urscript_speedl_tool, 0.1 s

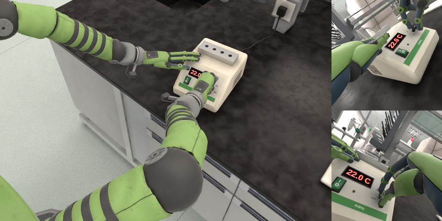R 154 781 712, 36 75 55, 45 -66 60, 3, tips 13 24 147, 25 49 143, 5 36 74. L 17 831 819, 41 90 16, -88 44 -18, 31, tips 63 -122 85, 27 -162 112, 4 -174 119. Camera 885, 0 79 62, 100 0 0

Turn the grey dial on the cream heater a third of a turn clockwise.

speedl(in_tool([0.000, 0.000, 0.000, 0.00, 0.00, 0.00]), a=5) # right
rq_move(255) # right
set_thumb([0.014, -0.002, 0.000]) # right
set_index([-0.016, 0.004, 0.000]) # right
set_middle([0.000, 0.000, 0.000]) # right
speedl(in_tool([0.000, 0.000, 0.000, 0.00, 0.00, 0.00]), a=5) # left
rq_move(220) # left
set_thumb([0.000, 0.000, 0.000]) # left
set_index([0.000, 0.000, 0.000]) # left
set_middle([0.000, 0.000, 0.000]) # left
